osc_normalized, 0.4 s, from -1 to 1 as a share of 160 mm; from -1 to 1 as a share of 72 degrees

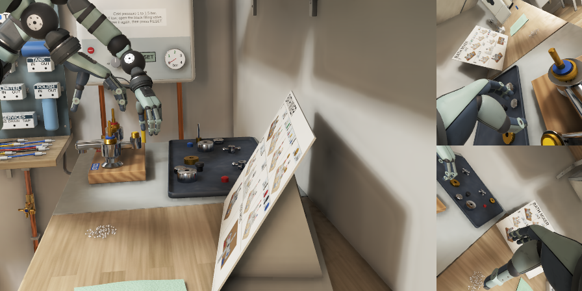R 404 -210 248, 0 0 -100, 100 0 0, 81, tips 13 -10 103, 18 89 104, 3 90 105, -11 90 102. L 506 103 121, 0 1 -100, -44 90 0, 48, tips 12 -9 104, 20 -70 105, 5 -70 105, -8 -34 55. Base. Camera 499 -1258 433, 14 95 -26, 99 -15 -2

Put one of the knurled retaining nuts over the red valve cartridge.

[-0.005, 0.000, 0.002, 0.000, 0.000, 0.000, -1.00, 0.000, 0.000, 0.000, 0.000, 0.000, 0.000, 0.000, 0.000, 0.000, 0.000, 0.000, 0.000, 0.567, 0.181, -0.232, 0.000, 0.002, -0.085, -0.23, 0.000, 0.000, 0.000, 0.000, 0.000, 0.000, 0.000, 0.000, 0.000, 0.000, 0.000, 0.000, 0.000, 0.000, 0.000]
